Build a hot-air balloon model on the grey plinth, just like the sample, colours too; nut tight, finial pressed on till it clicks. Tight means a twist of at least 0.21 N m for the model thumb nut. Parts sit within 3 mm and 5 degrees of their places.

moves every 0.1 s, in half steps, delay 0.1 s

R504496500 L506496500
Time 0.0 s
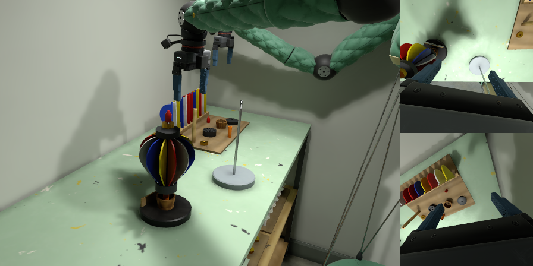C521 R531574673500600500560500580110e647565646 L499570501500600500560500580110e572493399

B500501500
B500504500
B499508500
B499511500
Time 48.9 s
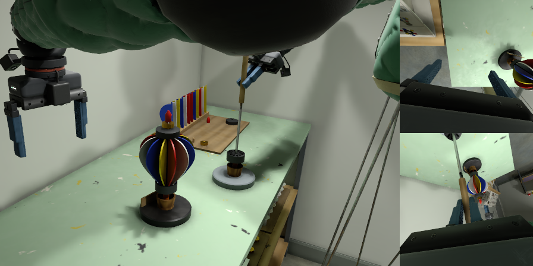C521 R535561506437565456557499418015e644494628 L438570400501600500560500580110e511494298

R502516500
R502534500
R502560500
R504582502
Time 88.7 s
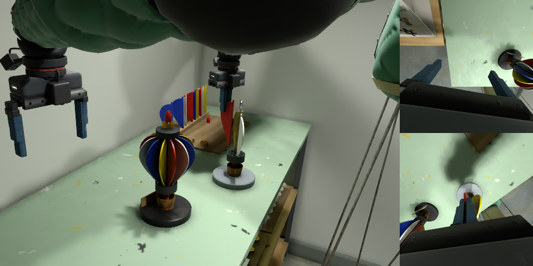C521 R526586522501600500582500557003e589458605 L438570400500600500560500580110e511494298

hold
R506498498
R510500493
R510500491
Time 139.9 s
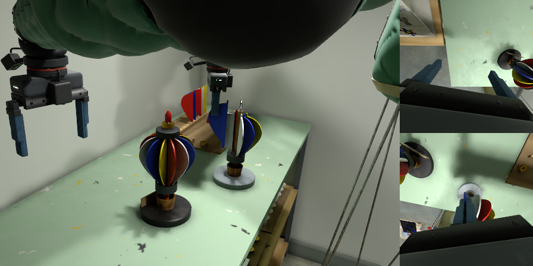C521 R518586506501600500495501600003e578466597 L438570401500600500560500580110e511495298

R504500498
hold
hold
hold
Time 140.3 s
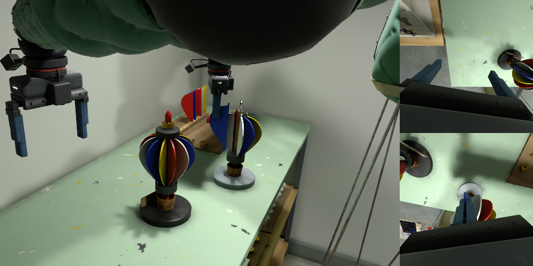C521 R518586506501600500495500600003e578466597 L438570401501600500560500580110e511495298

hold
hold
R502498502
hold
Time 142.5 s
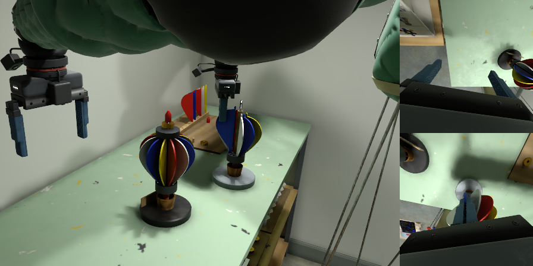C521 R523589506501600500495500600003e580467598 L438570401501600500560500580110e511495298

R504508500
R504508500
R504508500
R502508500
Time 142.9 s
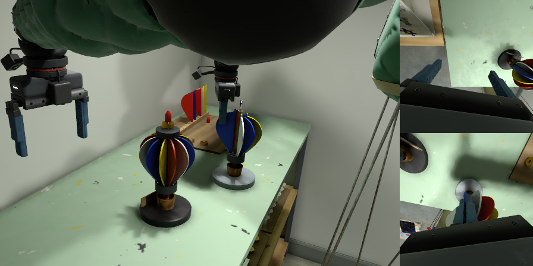C521 R523591506501600500495500600003e579469598 L438570401501600500560500580110e511495298

R502506500
hold
hold
hold
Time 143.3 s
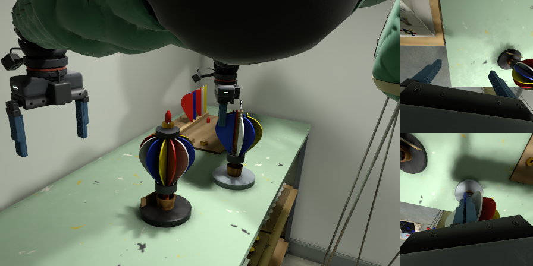C521 R523593506501600500495500600003e579470598 L438570401501600500560500580110e511495298

R504498502500500500514
R504498502500500500509
hold
hold
hold
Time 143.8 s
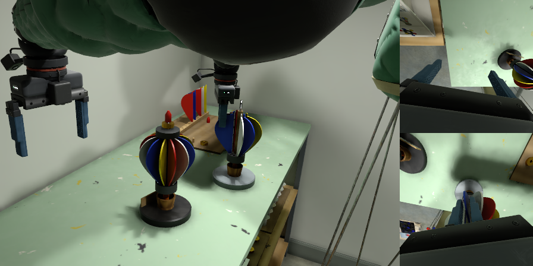C521 R523593506501600500495500600017e579470598 L438570401500600500560500580110e511495298

hold
R502488500
R504470500e494484494 Le498528508
R504454500
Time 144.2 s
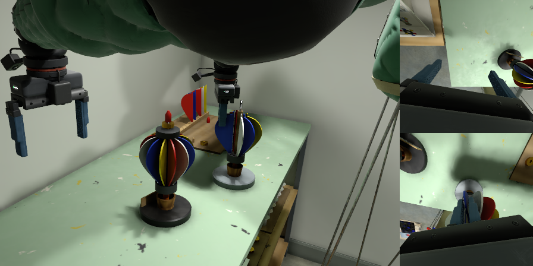C521 R523592506501600500495500600012e579470598 L438570401501600500560500580110e511495298

R504446500
R500446508500502500500
R493452524500504500500
R487460553500508498504e521476515
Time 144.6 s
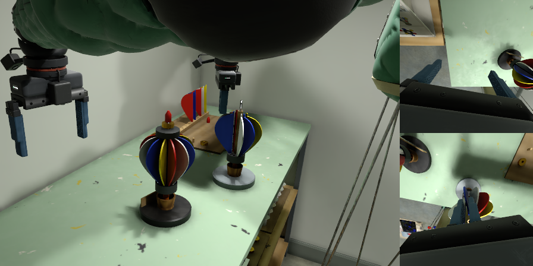C521 R523581507501600500496500600012e581463599 L438570401500600500560500580110e511494298

R477466587500512498500e535478526
R470474610500514498500e544488532
R466484622500516498500e548500535
R469494624500514498500e542508530
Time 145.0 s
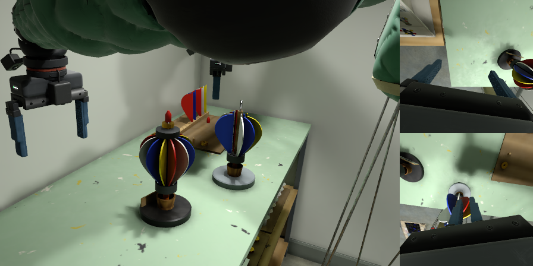C521 R517576526502600499504500600016e590457605 L438570401500600500560500580110e511495298

R469502626502514500500e537510526
R471512624502512500503e529520520
R470514622502512500500e523526517
R472518622500510498500e517532513
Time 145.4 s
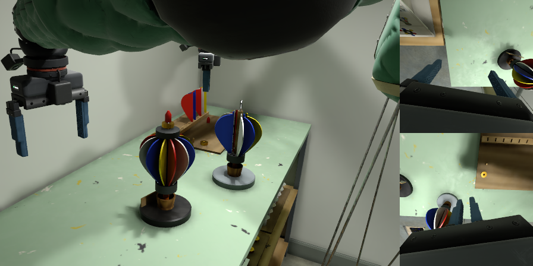C521 R510577552503600499514500599016e600458612 L438570401500600500560500580110e511495298

R475524624500510498500e513532509
R473524624500510500496e506534506
R472524622502510500500e500538502
R473524624502512500497e494538498
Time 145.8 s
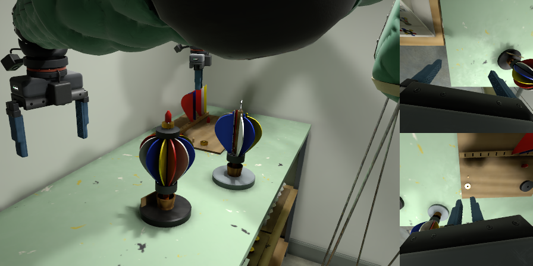C521 R504582577504600499521500598019e605463616 L438570401501600500560500580110e511494298

R473524624500512500500e488546497
R471522626500512500500e481550491
R473522624502510500500e477550487
R470520622502510500500e465550480
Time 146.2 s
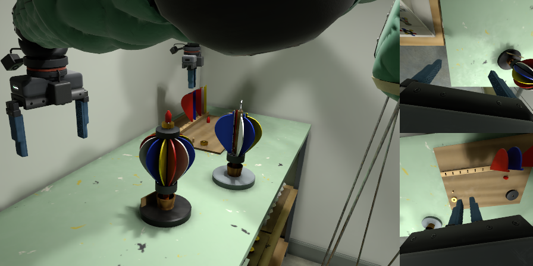C521 R497587603506600498529500596016e606470616 L438570401500600500560500580110e511494298

R471522624502512500500e459554474
R474518614500512500500
R479516597500510500504
R486518569502506500500
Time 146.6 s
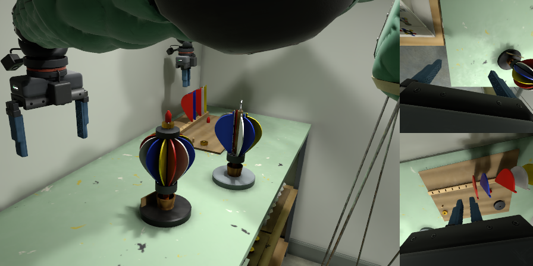C521 R490593629506600497537500593016e601481613 L438570401501600500560500580110e511494298

R494530532
R500532506502500502497
hold
hold
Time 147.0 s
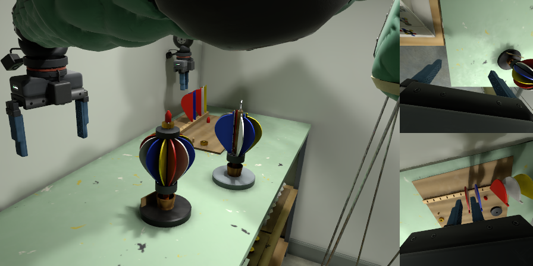C521 R489598634506600498538500592020e599486611 L438570401501600500560500580110e511493298

R504498500500500500500
hold
hold
hold
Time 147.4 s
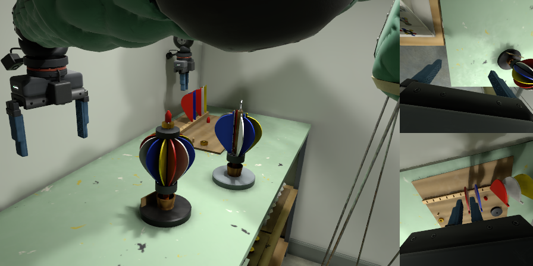C521 R489598634506600498538500592017e599486611 L438570401501600500560500580110e511494298

R504514498
R506530498e471532476
R508542498
R506538500
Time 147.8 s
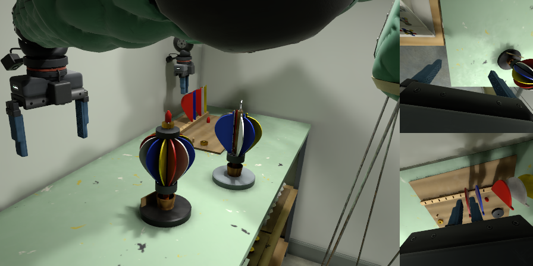C521 R490604634506600498538500592017e597489610 L438570401501600500560500580110e511494298

R508540498
R506532498
R504518500
hold
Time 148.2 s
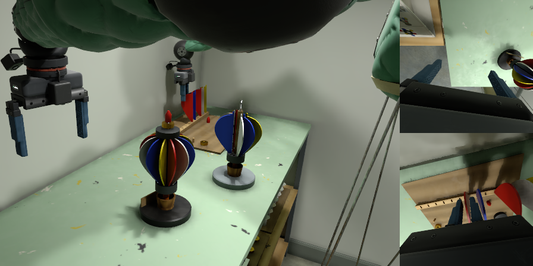C521 R490611633506600498538500592017e596493608 L438570401501600500560500580110e511494298

hold
R504496500500500500483
hold
hold
hold
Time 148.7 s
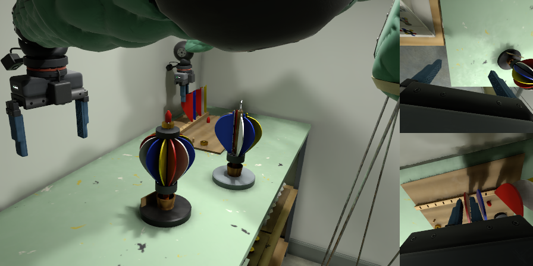C521 R490611633506600498538500592009e596494608 L438570401501600500560500580110e511494298

hold
hold
R502484500
R502470500
R500456500e488488493
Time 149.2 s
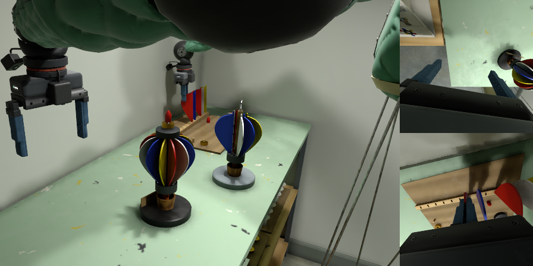C521 R490610633506600498538500592003e596494608 L438570401501600500560500580110e511494298

R502450500e488484495
R507446490500490500500e496478500
R517450475500478500500e504474506
R535456444500452500500e517466515
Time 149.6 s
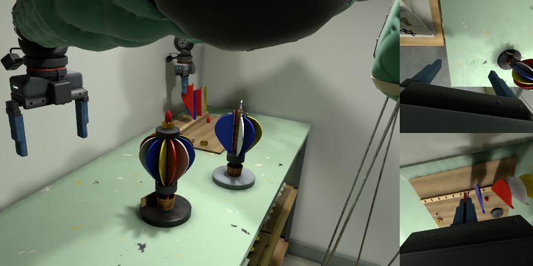C521 R490600632506600498534500594003e599487611 L438570401501600500560500580110e511494298

R552462415500428502500e535460524
R564466394500412502500e541462526
R568470388498406500500e537466520
R568470386498404500500e527472515
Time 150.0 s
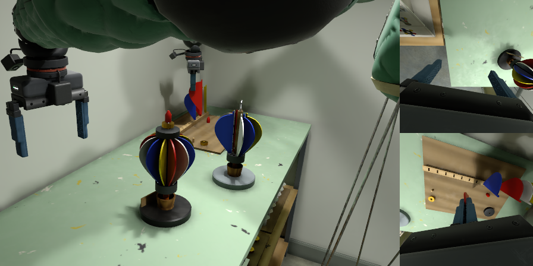C521 R501593614504600502482499598003e608476618 L438570401501600500560500580110e511494298

R568476386498404500500e527478513
R570478384498402500500e521480509
R570480384498402500500e512482505 Le497534512
R570482386498402500500e506482502
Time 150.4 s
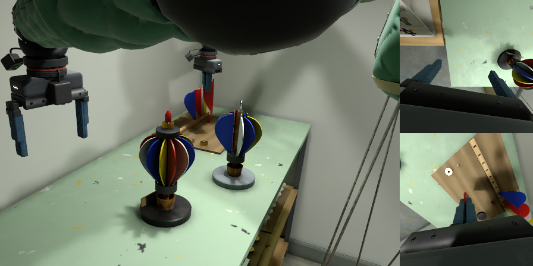C521 R514588590502600504423499564003e617468622 L438570401501600500560500580110e511494298

R570488386498404498500e498488498
R570486384498402498500e492486496
R572488384498402498500e490488497
R572488382496402500500e477488489
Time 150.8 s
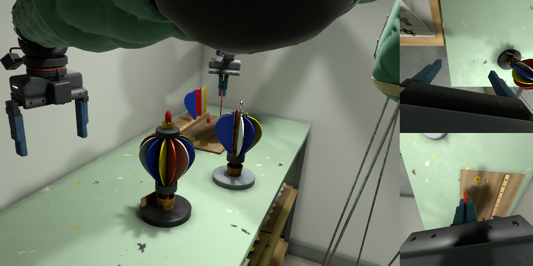C521 R530585564499600503400500491003e619462622 L438570401500600500560500580110e511494298

R570488384496404498500
R570484380498402498500e475512491
R566486380498404498500e471530490
R566486382498406498500e455514480
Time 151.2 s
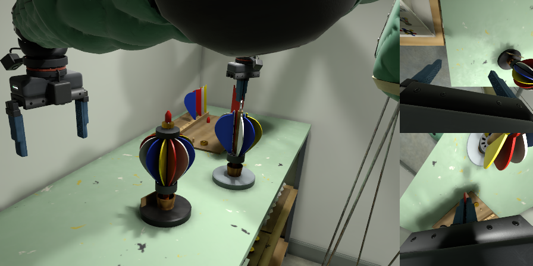C521 R543583542499600502424500435003e617461621 L438570401501600500560500580110e511494298

R564484384498408498500e436492469
R564480382498408498500e422482458
R558484391500414498500e417484454
R540494418500436500500e428492456
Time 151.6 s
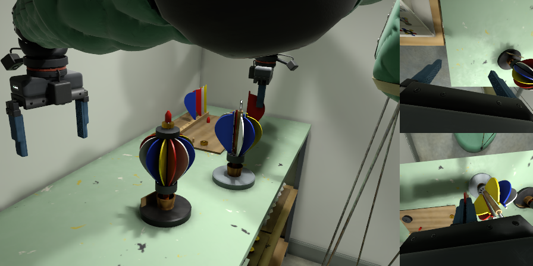C521 R555580518499600500480500402003e606461616 L438570401501600500560500580110e511494298

R517510451498462498500
R499524476498480498500
R486534493
R488528499
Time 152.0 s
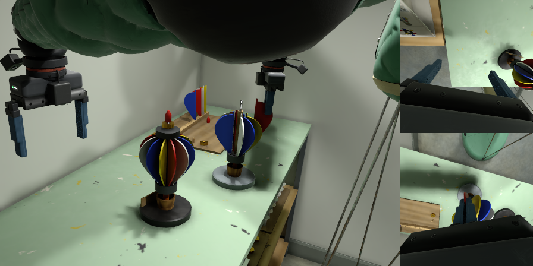C521 R557584508501600500506500400003e594462609 L438570401500600500560500580110e511495298

R494512500500500502500
hold
R502498498
hold
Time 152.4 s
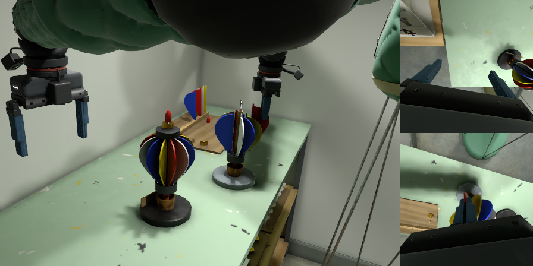C521 R556586508500600500506500400003e593464608 L438570401500600500560500580110e511494298

hold
hold
R504498502
hold
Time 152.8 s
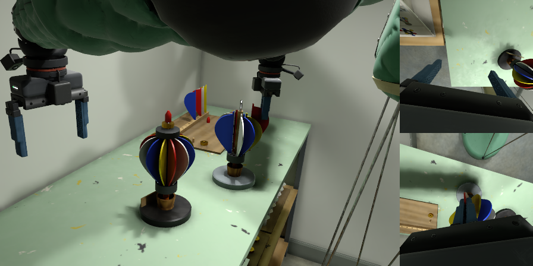C521 R555586508500600500506500400003e593464608 L438570401501600500560500580110e511495298

hold
hold
hold
R498500500
R494500500
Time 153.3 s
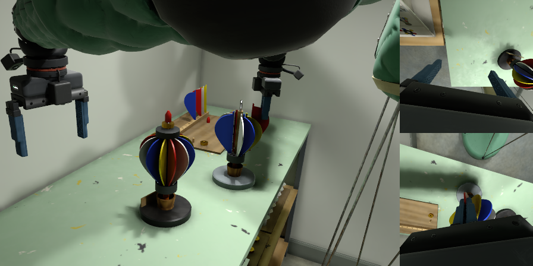C521 R555586508500600500506500400003e593464608 L438570401500600500560500580110e511494298

R492502500
R492502500
R492502500
R494500500
